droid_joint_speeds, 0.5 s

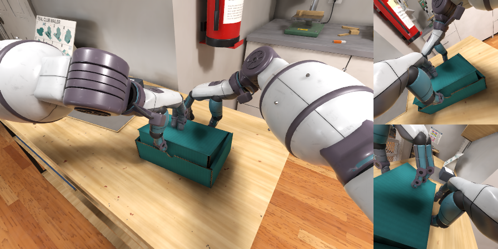R joints 70 27 -57 75 95 -64 -55, 745 -2 60, -8 21 -98, 11 97 20, 50, tips 23 22 154, 30 93 155, 6 93 154. L joints 71 36 -77 123 13 -89 79, 616 17 108, 14 1 -99, -99 0 -14, 60, tips 21 -17 153, 29 -96 155, 6 -98 155. Torso joints 501. Base. Camera 298 -211 441, 68 39 -62, 47 -88 -3

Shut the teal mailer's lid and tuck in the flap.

[0.00, 0.00, 0.00, 0.00, 0.00, 0.00, 0.00, 0.58, -0.004, 0.000, 0.000, 0.000, 0.000, 0.000, 0.000, 0.000, 0.000, 0.00, -0.02, 0.06, -0.08, 0.25, 0.00, -0.07, 0.65, 0.000, -0.005, 0.000, 0.000, 0.007, -0.002, 0.000, 0.006, -0.001, 0.000, 0.000, 0.000, 0.000]
